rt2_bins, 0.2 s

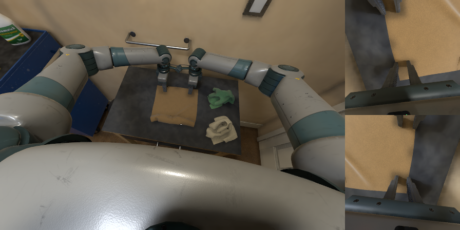R 623 -31 773, 0 1 -100, 100 -2 0, 28. L 617 134 773, 0 0 -100, -100 2 0, 28. Base. Camera 114 10 1471, 41 6 -91, 15 -99 0

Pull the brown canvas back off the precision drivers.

0 128 128 129 128 128 128 209 128 128 129 128 128 128 209 128 128 128
